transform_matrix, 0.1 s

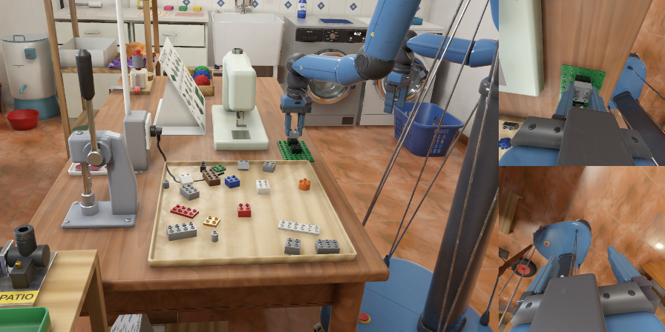R 253 -222 881, 0 0 -100, 0 -100 0, 94. L 457 92 814, -1 0 -100, -70 -72 0, 31. Base. Camera -331 1268 1353, 58 -69 -43, -76 -65 4
right matrix: 1.000 0.000 0.000 0.253 0.000 -1.000 0.000 -0.222 0.000 0.000 -1.000 0.881; gripper: 0.094
left matrix: 0.718 -0.696 -0.005 0.457 -0.696 -0.718 0.002 0.092 -0.005 0.002 -1.000 0.814; gripper: 0.031
base: 0.000 0.000 0.000

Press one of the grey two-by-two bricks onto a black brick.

right matrix: 1.000 0.000 0.000 0.253 0.000 -1.000 0.000 -0.222 0.000 0.000 -1.000 0.882
left matrix: 0.718 -0.696 -0.003 0.457 -0.696 -0.718 0.001 0.092 -0.003 0.002 -1.000 0.808; gripper: 0.020
